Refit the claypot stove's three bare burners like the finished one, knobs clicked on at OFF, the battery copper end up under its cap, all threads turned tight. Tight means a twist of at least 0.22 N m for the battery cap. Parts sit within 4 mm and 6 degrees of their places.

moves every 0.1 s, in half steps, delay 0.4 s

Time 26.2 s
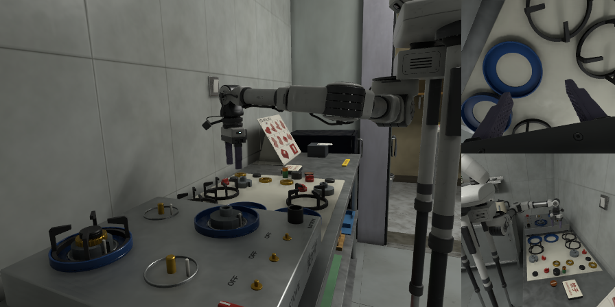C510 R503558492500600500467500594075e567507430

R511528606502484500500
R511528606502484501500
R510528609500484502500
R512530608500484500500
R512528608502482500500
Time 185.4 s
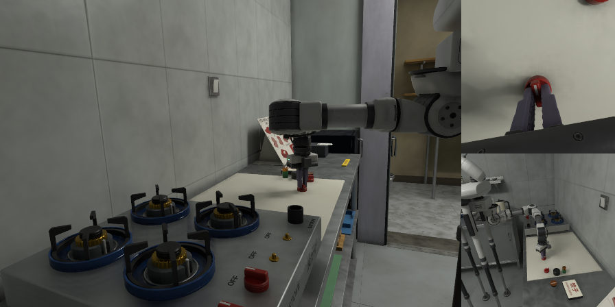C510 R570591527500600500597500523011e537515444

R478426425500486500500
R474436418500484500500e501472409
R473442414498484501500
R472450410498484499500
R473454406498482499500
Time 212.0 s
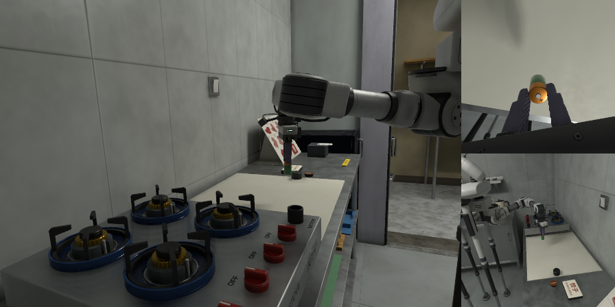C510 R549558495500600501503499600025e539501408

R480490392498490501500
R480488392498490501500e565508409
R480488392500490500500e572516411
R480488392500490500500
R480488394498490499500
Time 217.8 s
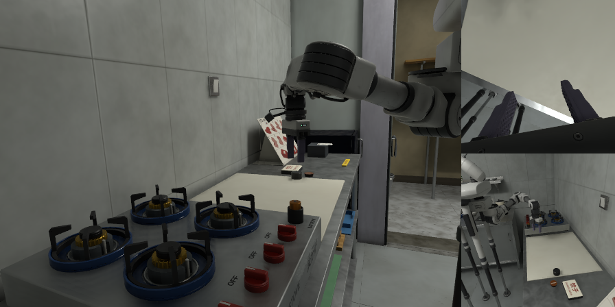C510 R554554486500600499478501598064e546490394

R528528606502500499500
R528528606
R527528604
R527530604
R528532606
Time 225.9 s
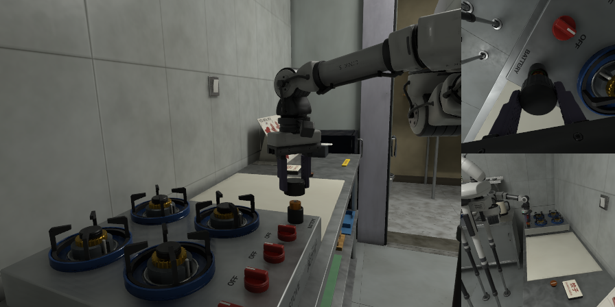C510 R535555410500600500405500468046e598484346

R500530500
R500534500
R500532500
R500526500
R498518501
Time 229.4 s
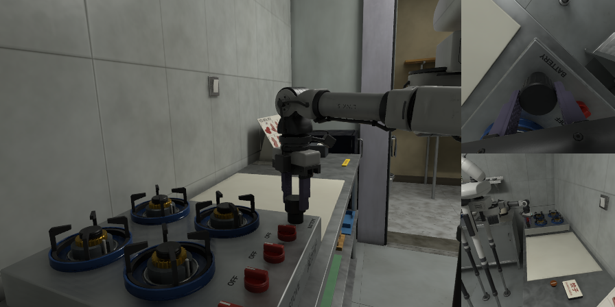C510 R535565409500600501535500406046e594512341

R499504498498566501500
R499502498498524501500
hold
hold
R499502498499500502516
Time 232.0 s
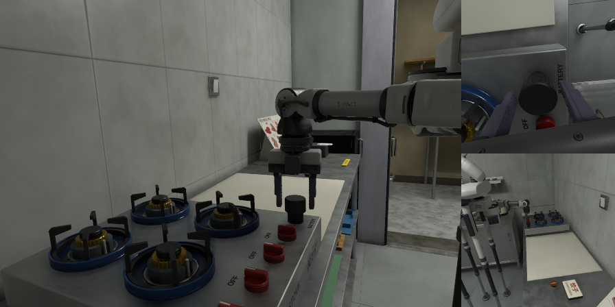C510 R535565409500600500597500475062e595509341

R500500500501392502500
R500500500502392499500
R500500500502390499500
R500500500501390502500
R501500502501390502500e502486501
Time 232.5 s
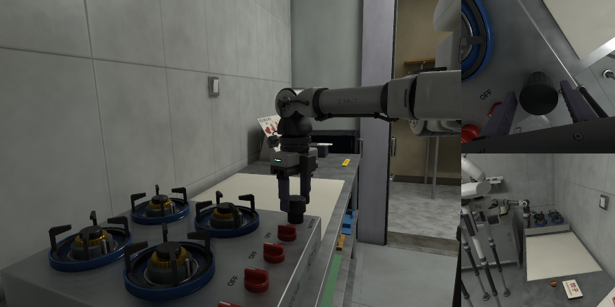C510 R535565409500600500571500570062e595505342

R500500500500390500500
R498500501502390499500
R500500500502390499500
R500500500500390500500
R500500500501390502500
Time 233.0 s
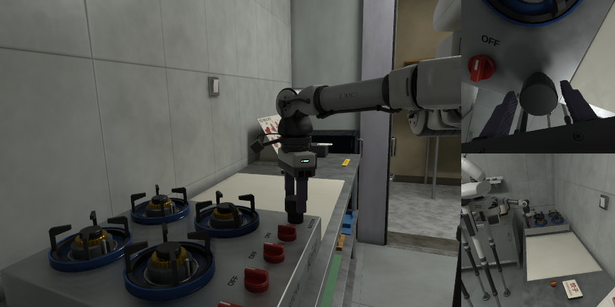C510 R535565409500600500478500597062e596500342

R500500500501390502500
R500500500502392499500e502480506
R501500502502398499500
R500500500500436500500
R500500500500476500500
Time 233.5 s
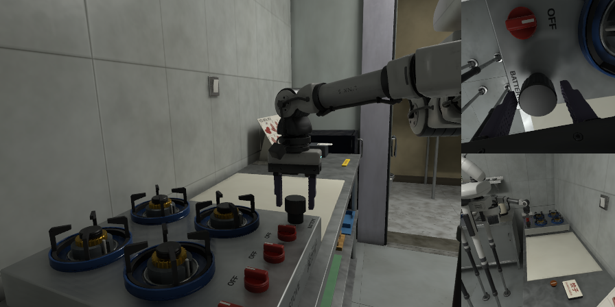C510 R535565409500600500405500531062e596493344

hold
R500500500500500500460
R500500500500502500460
R500500500500502500460
hold
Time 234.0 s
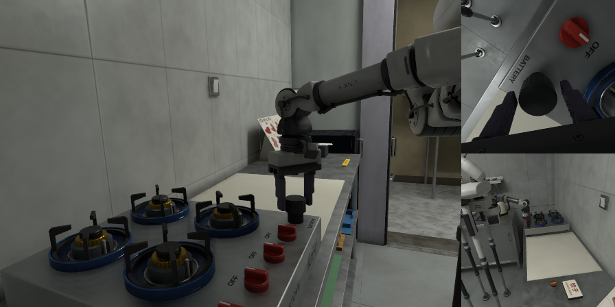C510 R535565409500600500407500463062e596488345

R500500500500500500460
R500500500500500500490
R500500500500506500490
R500500500500542500490
R500500500498582501500
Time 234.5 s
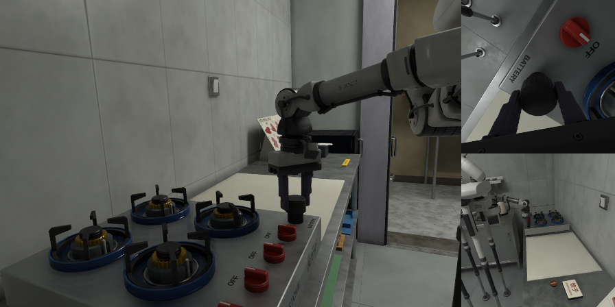C510 R535565409500600500407500463046e596489345

R500500500498600501500
R500500500498604501500e496530493
R500500500498604501500
R500498500498604501500
R499498498498604501500
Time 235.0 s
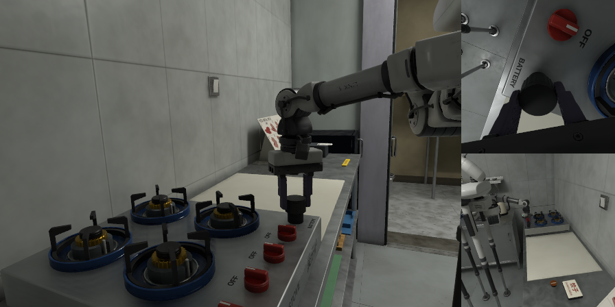C510 R535565409500600500400500493046e596491344

R499498498498604501500
R499498498496602501500
R500498500496602501500
R500498500496604501500e495522497
R499498498496604501500
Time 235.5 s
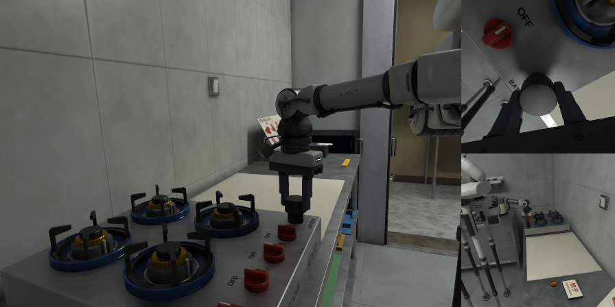C510 R535565409500600501438499578046e596498343

R499498498496604501500
R499498498496604501500
R499498498497604503500
R500498500497604503500
R500496500497604503500
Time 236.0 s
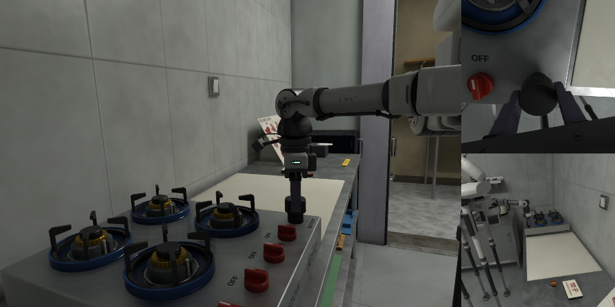C510 R535565409501600501529499596046e596504342

R499496498497604503500
R499496498497604503500
R499496498499604502500e501514498
R500496500499604502500
R500496500499602502500
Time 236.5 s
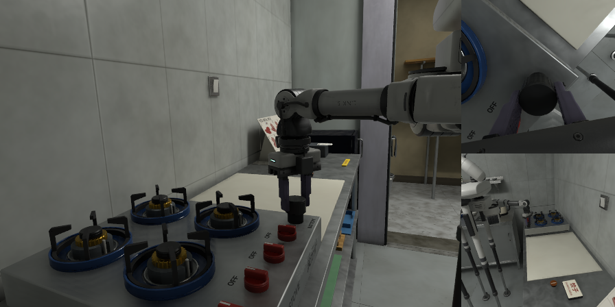C510 R535565409501600501595498530046e595507341

R500496500499602502500
R500496500499604502500
R499496498501604502500
R499496498501604502500
R499496498501604502500
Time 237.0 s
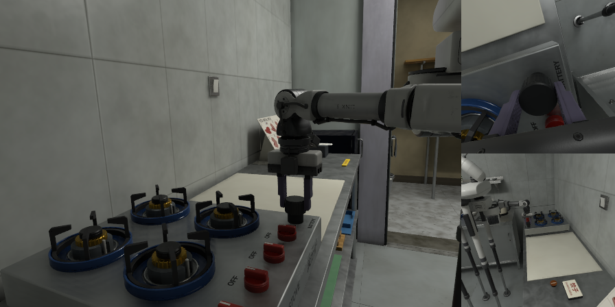C510 R535566409501600500579499439046e594511341

R500494500501604502500e500516500
R500494500500604500500
R499494498500596500500
R499494498500560500500
R499494498500522500500
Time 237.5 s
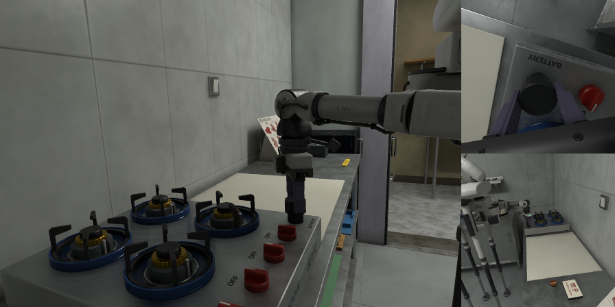C510 R535566409501600500495500400046e594513341

hold
hold
R499494498500500500517
hold
hold
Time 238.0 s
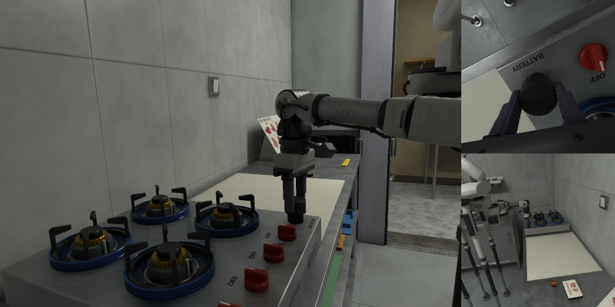C510 R535566409500600500435500424046e594516341

hold
hold
hold
R502496499500498500500
hold
R500502500500492500500
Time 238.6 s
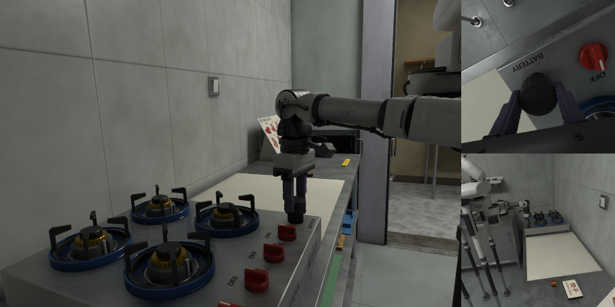C510 R535566409500600500434500425046e594516341

R500500500500462500500
R500500500500428500500
R500500500500410500500
R500500500500408500500
R500500500501408502500
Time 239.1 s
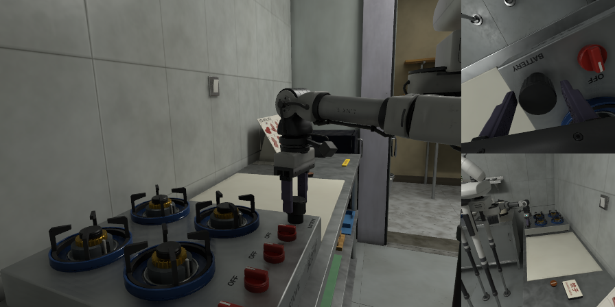C510 R535565409500600500439500421063e594516341

R500500500502408501500
R500500500502408499500e500500500
R500500500502408499500
R500500500500408500500
R500500500500408500500
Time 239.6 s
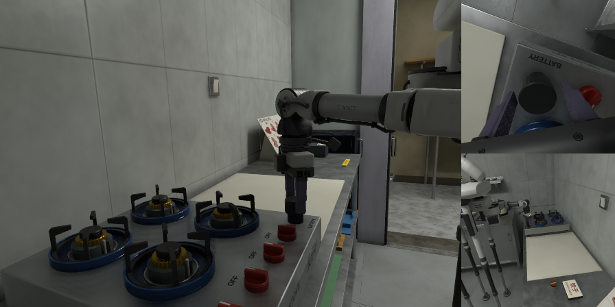C510 R535565409500600500517500401063e594513341

R500500500501408502500
R500500500501414502500
R500498500500446500500
R500498500500480500500
R500500500
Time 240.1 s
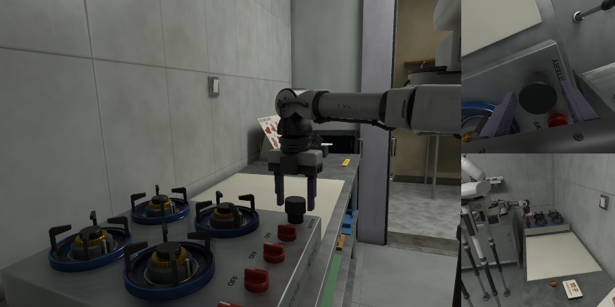C510 R535565409500600500586500448063e594511341

R500500500502500499460
R500500500502502499460
R500500500500502500460
R500500500500500500460
R500500500500500500490
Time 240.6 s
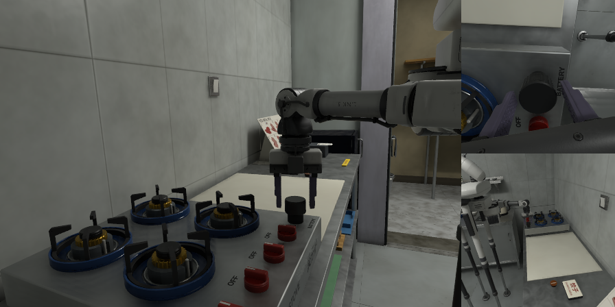C510 R535565409500600500598500479063e595509341

R500500500500500500490
R500500500500506500490
R500500500500534500500
R500500500500566500500
R500500500498582501500
R500500500498584501500
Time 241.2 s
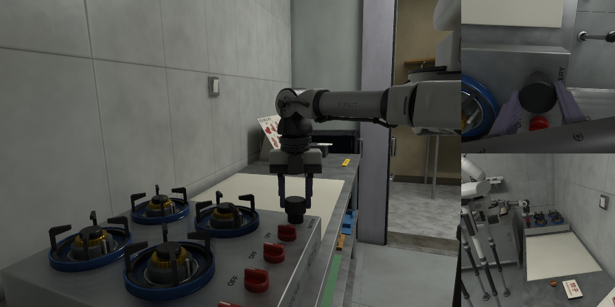C510 R535565409500600500598500479046e595509341

R500500500498584501500
R502500499498584501500e497510503
R502500499498584501500
R502500499498584501500
R502500499498578501500
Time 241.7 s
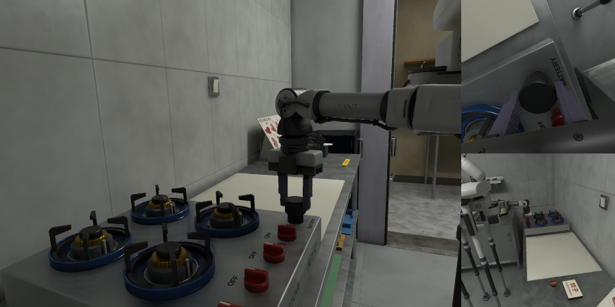C510 R535565409500600501565501424046e595512341

R502500499498570501500
R501500498498556501500
R499498498498542501500
R499498498498528501500
hold
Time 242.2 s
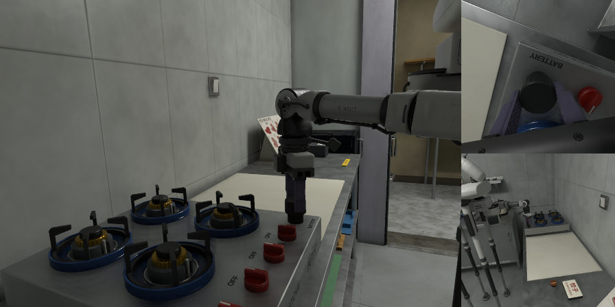C510 R535565409500600501504501400046e594514341

hold
R501500498498506501518
hold
hold
hold
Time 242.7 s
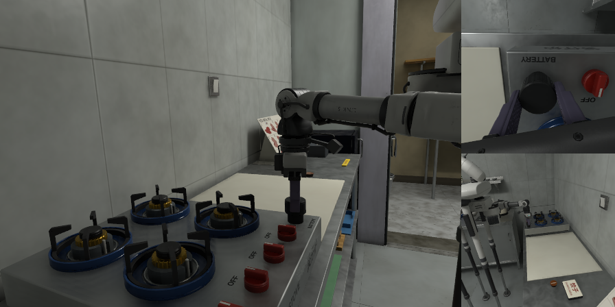C510 R535565409500600501476501403046e594514341

hold
R500498500
R500496500
R500482500
R501462504500498500540
R503436518500492500540
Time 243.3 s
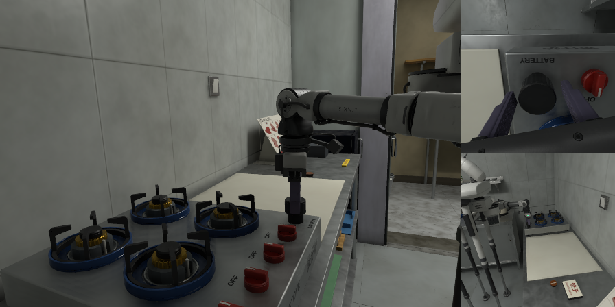C510 R535565409500600500474500403064e594514341

R503418536500484500533
R507426558500474500500
R511448574502466499500
R511466580502462499500
R511474580502462499500
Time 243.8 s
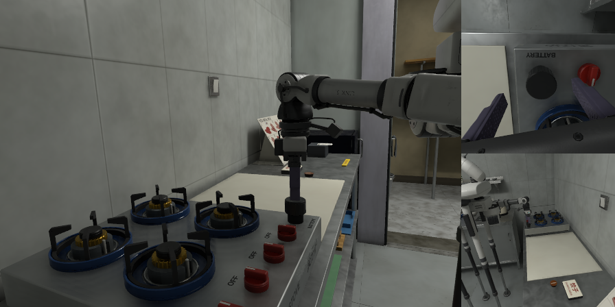C510 R535554411499600500478500403099e593510342

R511482580500462500500
R511486580500462500500
R511488580502462499500
R510488576502464499500
R507490558502472499500
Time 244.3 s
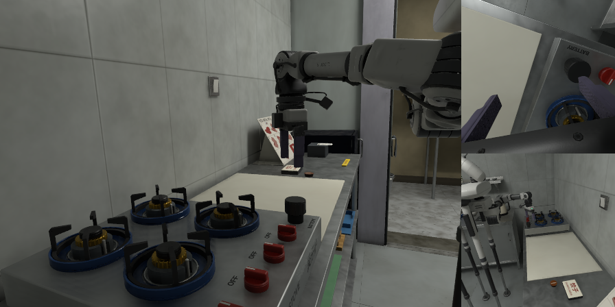C510 R537543431500600500510500400110e580497351

R504492538502482499500
R503496518
R501498504500498500500
R500500500
hold
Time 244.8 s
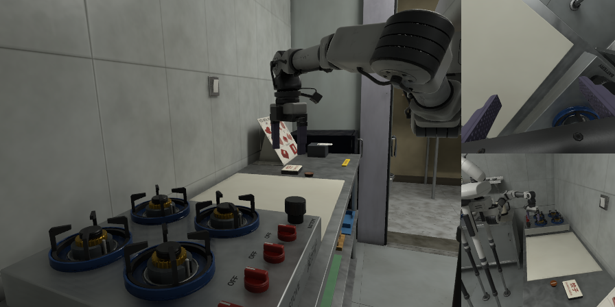C510 R539539450500600500540500408110e568486364

hold
hold
R499500498
hold
hold
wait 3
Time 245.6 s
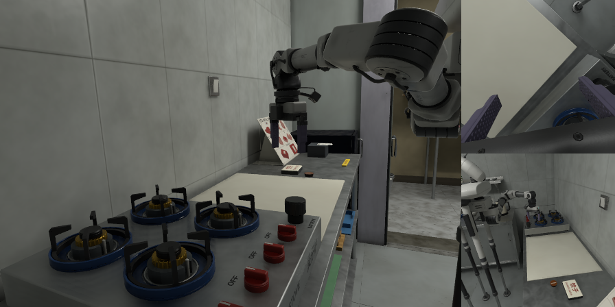C510 R540539451500600500542500409110e567485365

hold
hold
hold
hold
hold
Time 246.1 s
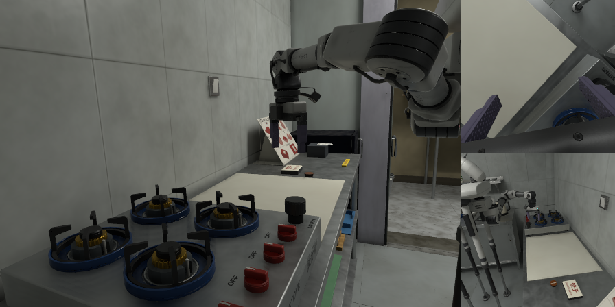C510 R540539451500600500542500409110e567485365

hold
hold
hold
hold
hold
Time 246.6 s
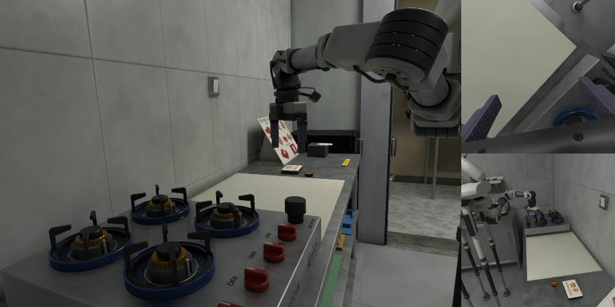C510 R540539451500600500542500409110e567485365

done
